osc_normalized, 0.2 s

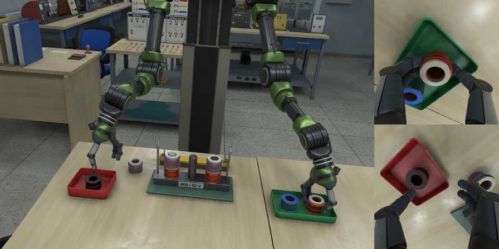R 627 -318 854, 0 0 -100, -85 52 0, 83, tips 0 -51 145, 12 49 147, -12 50 147. L 673 430 788, 0 0 -100, 82 57 0, 51, tips 0 34 145, 12 -33 147, -12 -34 147. Base. Camera 1636 35 1491, -91 -6 -42, -9 99 5

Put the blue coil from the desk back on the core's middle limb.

[-0.211, 0.186, -0.063, -0.004, 0.004, 0.087, -0.33, 0.000, 0.000, 0.000, 0.000, 0.000, 0.000, 0.000, 0.000, 0.000, 0.000, 0.003, 0.218, 0.000, 0.000, 0.000, 0.44, 0.000, 0.000, 0.000, 0.000, 0.007, -0.001, 0.000, 0.009, -0.003, 0.000, 0.000, 0.000]
